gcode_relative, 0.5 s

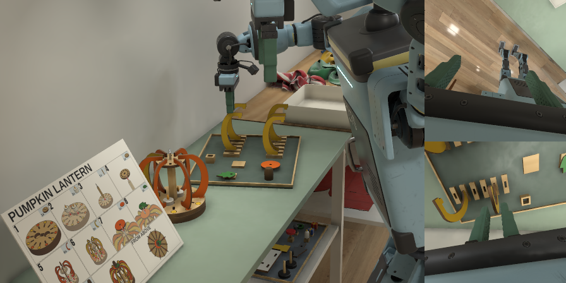R 373 -601 163, -1 0 -100, 19 98 0, 20. L 323 288 531, 0 0 -100, 0 -100 0, 110. Base. Camera 407 1362 812, 1 -93 -36, -100 0 -5

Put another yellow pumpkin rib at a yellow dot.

T1 G91 G1 X0.4 Y0.2 Z-19.2
